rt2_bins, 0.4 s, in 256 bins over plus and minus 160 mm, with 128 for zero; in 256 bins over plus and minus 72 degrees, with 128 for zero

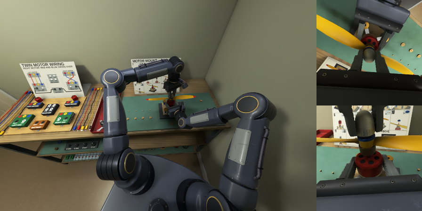R 545 115 115, 75 61 -26, 63 -77 0, 57. L 543 113 195, 0 0 -100, -79 61 0, 27. Base. Head 20 52. Camera 44 26 715, 58 21 -79, 35 -94 0

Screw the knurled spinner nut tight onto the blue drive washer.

0 128 128 128 128 128 128 145 128 128 128 128 128 38 255 128 128 128 128 128
